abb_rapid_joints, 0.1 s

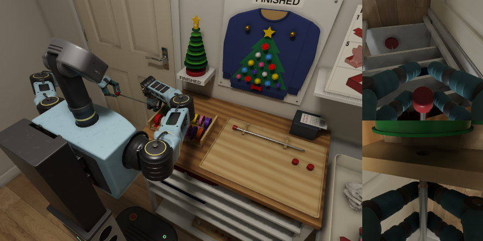R joints 86 -9 -98 60 -105 65 70, 547 145 33, 33 18 -93, -94 -3 -34, 0, tips 19 -6 130, 19 7 131, -19 7 130, -19 -6 129. L joints 86 72 -98 67 -59 67 -15, 534 452 37, 25 -41 -88, 97 3 26, 6, tips 19 13 129, 19 -10 128, -19 -17 131, -19 19 131. Torso joints 637. Base. Camera -219 -510 802, 63 40 -66, 51 -86 -4
T_ROB_R: MoveAbsJ [85.9,-8.6,-97.8,59.8,-105.4,65.0,69.6], vmax, fine, tool0;
T_ROB_R: g_MoveTo 0.0;
T_ROB_R: Set_thumb [18.5,-6.5,130.1];
T_ROB_R: Set_index [18.6,6.6,130.6];
T_ROB_R: Set_middle [-18.6,6.9,129.9];
T_ROB_R: Set_ring [-18.6,-6.3,129.3];
T_ROB_L: MoveAbsJ [85.9,71.7,-98.2,67.0,-58.6,67.2,-15.0], vmax, fine, tool0;
T_ROB_L: g_MoveTo 5.9;
T_ROB_L: Set_thumb [18.7,12.6,128.7];
T_ROB_L: Set_index [18.6,-9.6,128.0];
T_ROB_L: Set_middle [-18.6,-17.0,130.8];
T_ROB_L: Set_ring [-18.6,18.5,130.7];
Set_torso [636.7];
Set_base [0.0,0.0,0.0];

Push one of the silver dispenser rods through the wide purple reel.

T_ROB_R: MoveAbsJ [85.9,-8.6,-97.8,59.9,-105.5,65.0,69.7], vmax, fine, tool0;
T_ROB_R: Set_thumb [18.5,-4.3,130.0];
T_ROB_R: Set_index [18.6,2.8,129.2];
T_ROB_R: Set_middle [-18.6,4.0,129.1];
T_ROB_R: Set_ring [-18.6,-5.1,128.8];
T_ROB_L: MoveAbsJ [85.9,71.9,-98.2,68.9,-59.1,66.4,-13.6], vmax, fine, tool0;
T_ROB_L: g_MoveTo 5.5;
T_ROB_L: Set_thumb [18.8,12.8,128.7];
T_ROB_L: Set_index [18.6,-9.8,127.7];
T_ROB_L: Set_middle [-18.6,-8.2,127.7];
T_ROB_L: Set_ring [-18.6,9.7,128.0];
Set_base [-0.1,-0.2,0.0];
